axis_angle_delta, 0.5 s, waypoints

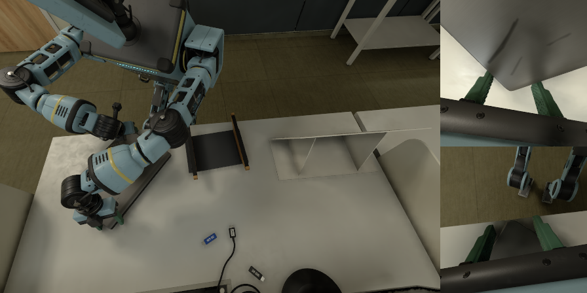R 363 -28 21, -43 -24 -87, -48 88 -1, 62. L 722 102 15, 24 16 -96, -52 86 1, 62. Base. Camera 712 484 774, -46 -12 -88, -29 96 2

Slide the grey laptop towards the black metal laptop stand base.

right position: -2.1 6.1 -0.5; rotation: 0.06 -0.13 -0.99 17.9; gripper: 6.0
left position: -3.5 -6.4 -0.2; rotation: -0.08 0.12 -0.99 19.7; gripper: 5.9
base: 0.0 0.0 0.0
